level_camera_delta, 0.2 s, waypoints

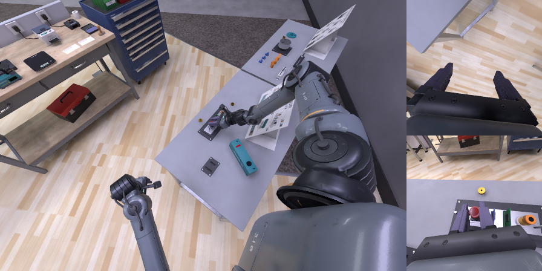R 54 816 534, -70 65 29, 38 0 93, 25. L -256 750 100, 3 100 3, 5 3 -100, 94. Base. Camera 897, 0 88 47, 100 0 0

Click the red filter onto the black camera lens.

R503512498499501499475 L500500500 B500500500
